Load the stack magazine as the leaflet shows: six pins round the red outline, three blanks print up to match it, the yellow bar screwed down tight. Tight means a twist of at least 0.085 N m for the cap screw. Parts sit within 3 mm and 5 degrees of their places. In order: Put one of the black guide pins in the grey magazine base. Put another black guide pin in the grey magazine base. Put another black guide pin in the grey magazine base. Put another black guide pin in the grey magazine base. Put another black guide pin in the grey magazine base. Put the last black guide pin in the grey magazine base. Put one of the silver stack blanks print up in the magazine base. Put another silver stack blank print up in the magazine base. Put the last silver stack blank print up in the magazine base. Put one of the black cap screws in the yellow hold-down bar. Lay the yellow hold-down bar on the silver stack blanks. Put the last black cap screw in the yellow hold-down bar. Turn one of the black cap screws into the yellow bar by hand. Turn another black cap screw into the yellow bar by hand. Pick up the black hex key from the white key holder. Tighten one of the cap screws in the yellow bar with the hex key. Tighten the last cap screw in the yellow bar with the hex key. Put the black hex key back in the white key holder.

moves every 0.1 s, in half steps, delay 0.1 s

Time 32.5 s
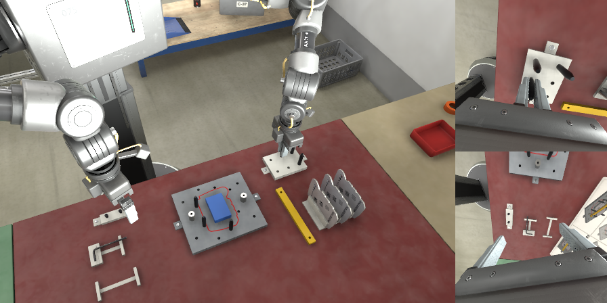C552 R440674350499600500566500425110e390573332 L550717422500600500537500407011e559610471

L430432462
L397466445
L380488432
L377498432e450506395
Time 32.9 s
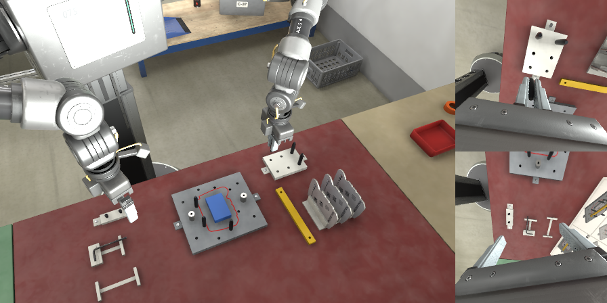C552 R440673350500600500566500425110e390574332 L537706415500600500537500407011e556605463

L375502433e441508394
L378502436e434506397
L386506440e435512409
L397516445
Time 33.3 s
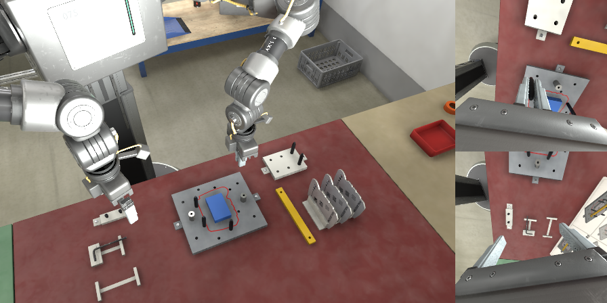C552 R440674349499600500566500425110e390574332 L511706400500600501537501407011e544606441

L429542461
L464558479
L488556494
L498536501
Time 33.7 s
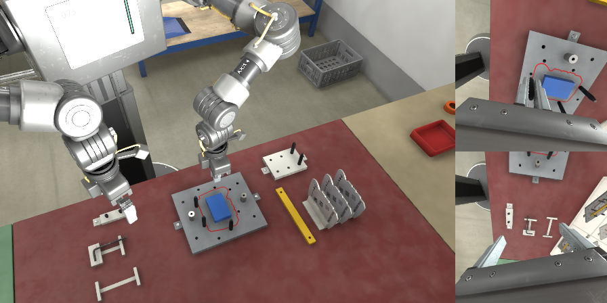C552 R440674349500600500566500425110e390574332 L495715391500600501537501407011e532616427

L501516502
hold
hold
hold
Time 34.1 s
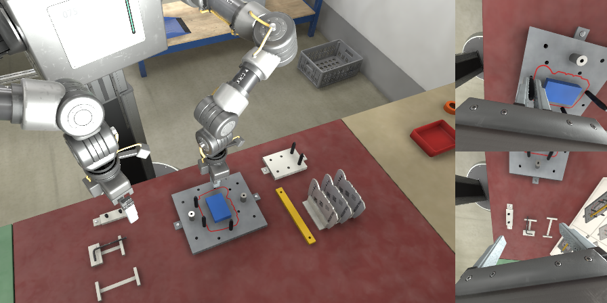C552 R440674350500600500566500425110e390574332 L495718391500600500537500407011e532617428

hold
hold
hold
L500504500
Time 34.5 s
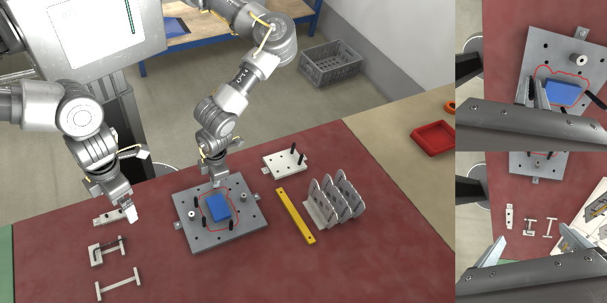C552 R440674350500600500566500425110e390574332 L495718391500600500537500407011e532617428

L500508500
L500510500
L500510500
L501510502
